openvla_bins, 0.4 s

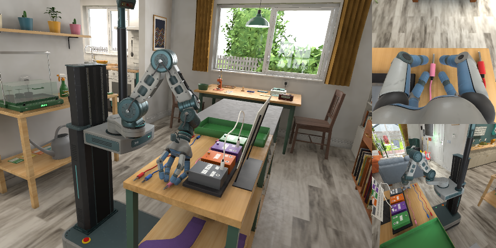R -62 209 932, -31 89 -34, -45 18 88, 41, tips 0 -31 157, 31 0 158, 0 30 157, -30 0 158. Base. Camera 517, 6 -95 -31

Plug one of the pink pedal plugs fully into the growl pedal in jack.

128 128 129 127 130 130 67 128 130 128 126 128 128 128 127 128 129 128 128 128 128 128
